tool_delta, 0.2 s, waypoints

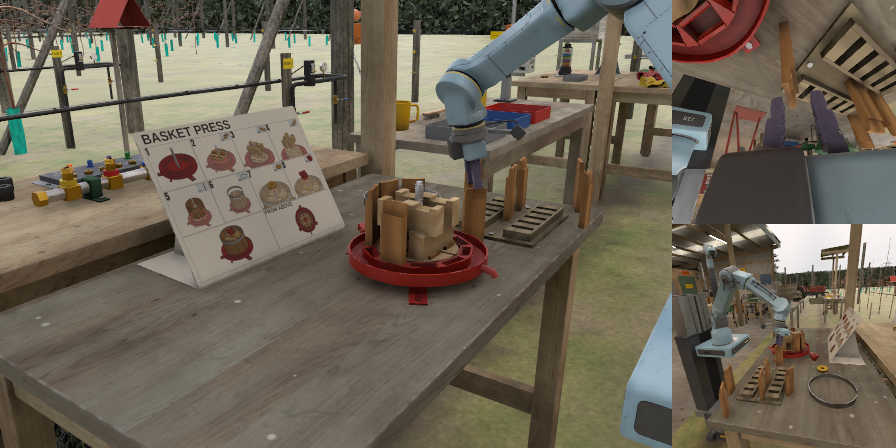R 278 315 1170, 21 98 2, -11 0 99, 27. Base. Camera 1256, 0 32 95, 100 1 0

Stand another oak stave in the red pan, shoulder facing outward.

R504503517500500501500 B500500500
